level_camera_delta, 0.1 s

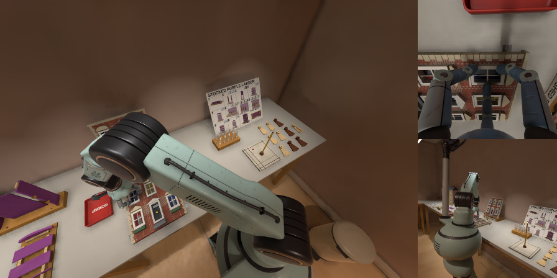R -383 703 213, -1 100 0, 3 0 100, 40, tips 0 -29 146, 24 14 146, -25 14 146. Base. Camera 745, 0 78 63, 100 0 0

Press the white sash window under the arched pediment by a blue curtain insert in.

R500510500500500500501t500500500i500500500m500500501 B500500500
